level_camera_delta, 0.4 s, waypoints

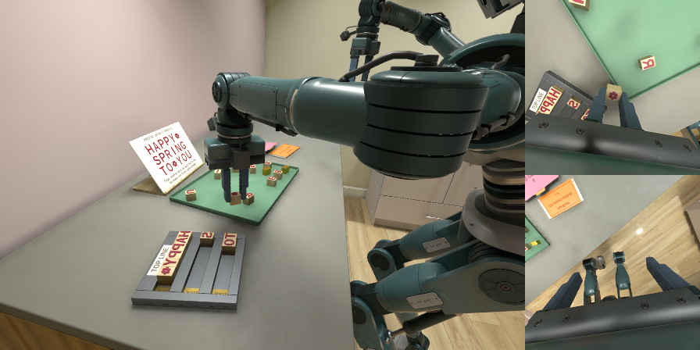R 335 61 919, 0 100 0, 64 0 77, 110. L -50 266 457, -1 100 0, 92 1 38, 23. Base. Camera 338, 1 43 90, 100 -3 0

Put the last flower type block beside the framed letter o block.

L496503391499542500489 B500500500
